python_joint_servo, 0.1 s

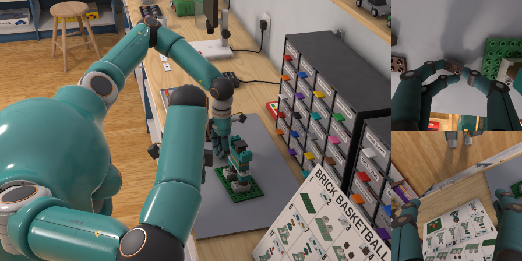R joints 123 63 -60 120 118 -101 6, 366 -102 278, 0 1 -100, 9 100 1, 126, tips 0 -75 146, 12 74 147, -12 74 147. L joints 79 100 -71 118 -88 69 -29, 414 390 32, 1 0 -100, 37 -93 0, 12, tips 0 15 143, 12 -25 147, -12 -2 139. Torso joints 404. Base. Camera 446 -827 955, -8 82 -57, 100 9 -1
right.servo_j([2.155, 1.094, -1.046, 2.094, 2.052, -1.766, 0.097])
right.gripper.move(0.126)
right.move_thumb(0.000, -0.075, 0.146)
right.move_index(0.012, 0.074, 0.147)
right.move_middle(-0.012, 0.074, 0.147)
left.servo_j([1.384, 1.744, -1.238, 2.057, -1.542, 1.198, -0.510])
left.gripper.move(0.012)
left.move_thumb(0.000, 0.015, 0.143)
left.move_index(0.012, -0.025, 0.147)
left.move_middle(-0.012, -0.002, 0.139)
torso.move(0.404)
base.move(0.000, 0.000, 0.000)

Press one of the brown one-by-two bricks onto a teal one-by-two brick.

left.servo_j([1.412, 1.771, -1.208, 2.068, -1.501, 1.243, -0.558])
left.gripper.move(0.000)
left.move_thumb(0.000, -0.004, 0.133)
left.move_index(0.012, 0.008, 0.135)
left.move_middle(-0.012, 0.002, 0.139)
